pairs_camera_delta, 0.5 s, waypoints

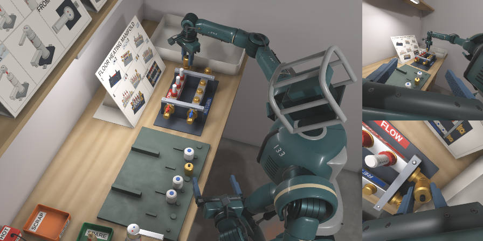R 28 -275 2051, -4 67 74, -62 -60 51, 35. L 100 184 1367, -19 -68 71, 97 -2 24, 110. Base. Camera 2241, 4 -67 -74

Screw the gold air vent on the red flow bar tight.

R: position x=+0 y=+0 z=+0 rotation rx=-2.7 ry=+42.5 rz=+46.6 grip=-6 | L: position x=+0 y=+0 z=+0
